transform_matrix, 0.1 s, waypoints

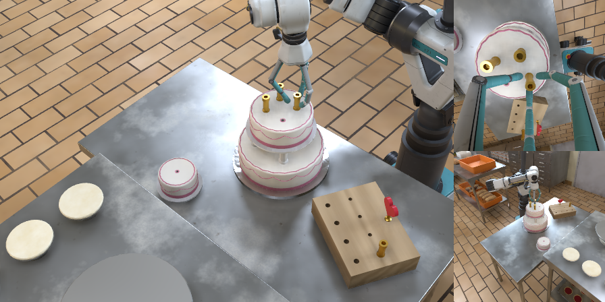R 475 -144 251, -5 3 -100, -80 60 6, 32, tips 0 -22 199, 19 11 200, -19 11 199. Base. Camera 1246 674 1292, -37 -56 -74, -80 60 -6
matrix: -0.602 -0.797 -0.047 0.475 -0.799 0.601 0.032 -0.144 0.003 0.057 -0.998 0.251; gripper: 0.032; thumb: 0.000 -0.022 0.199; index: 0.019 0.011 0.200; middle: -0.019 0.011 0.199
base: 0.000 0.000 0.000

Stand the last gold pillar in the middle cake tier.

matrix: -0.602 -0.797 -0.047 0.476 -0.799 0.601 0.032 -0.142 0.003 0.056 -0.998 0.278; index: 0.020 0.011 0.200
